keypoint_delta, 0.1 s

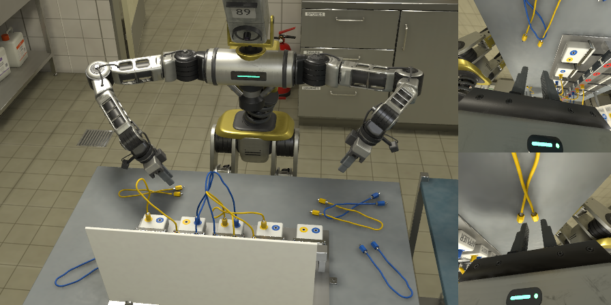R -243 1186 1562, 49 86 11, -22 0 98, 25. L 309 1037 1411, -45 88 15, -33 0 -94, 28. Base. Camera 1240, -2 57 82, 100 4 0

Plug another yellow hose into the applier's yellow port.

R502501500498501501498501501 L500500500 B500500500
